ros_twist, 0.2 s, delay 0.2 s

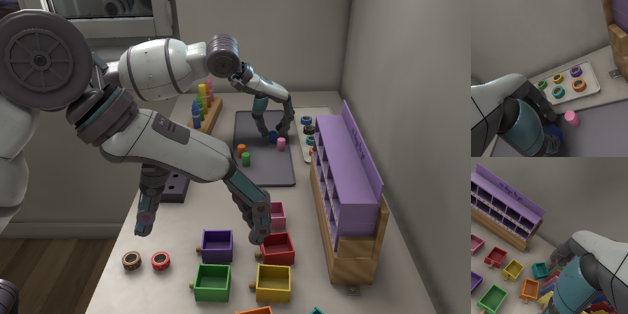R 684 -154 228, 0 0 -100, 100 0 0, 119, tips 21 -14 152, 30 130 154, 6 130 155. L 812 409 49, 3 2 -100, -94 -33 -4, 26, tips 21 -36 153, 34 -82 154, 9 -83 154. Base. Camera 752 -498 554, -4 83 -55, 100 2 -4

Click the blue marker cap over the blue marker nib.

right_twist: {linear: {x: 0.000, y: 0.000, z: 0.000}, angular: {x: 0.00, y: 0.00, z: 0.00}}
right_gripper: {position: 0.119}
right_thumb: {thumb_x: 0.000, thumb_y: 0.000, thumb_z: 0.000}
right_index: {index_x: 0.000, index_y: 0.000, index_z: 0.000}
right_middle: {middle_x: 0.000, middle_y: 0.000, middle_z: 0.000}
left_twist: {linear: {x: 0.001, y: 0.001, z: -0.012}, angular: {x: 0.00, y: 0.00, z: 0.00}}
left_gripper: {position: 0.015}
left_thumb: {thumb_x: 0.000, thumb_y: -0.007, thumb_z: 0.000}
left_index: {index_x: 0.000, index_y: 0.012, index_z: 0.001}
left_middle: {middle_x: 0.000, middle_y: 0.012, middle_z: 0.000}
cmd_vel: {linear: {x: 0.000, y: 0.000}, angular: {z: 0.00}}
